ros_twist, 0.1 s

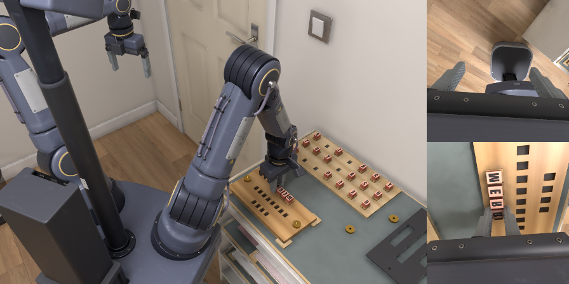R 351 -322 49, 0 0 -100, -87 50 -1, 19. L 405 186 332, 0 0 -100, 0 -100 0, 110. Base. Camera -423 -508 984, 65 33 -68, 41 -91 -5

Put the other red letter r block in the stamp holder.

right_twist: {linear: {x: 0.000, y: 0.000, z: 0.000}, angular: {x: 0.00, y: 0.00, z: 0.00}}
right_gripper: {position: 0.034}
left_twist: {linear: {x: 0.000, y: 0.000, z: 0.000}, angular: {x: 0.00, y: 0.00, z: 0.00}}
left_gripper: {position: 0.110}
cmd_vel: {linear: {x: 0.000, y: 0.000}, angular: {z: 0.00}}
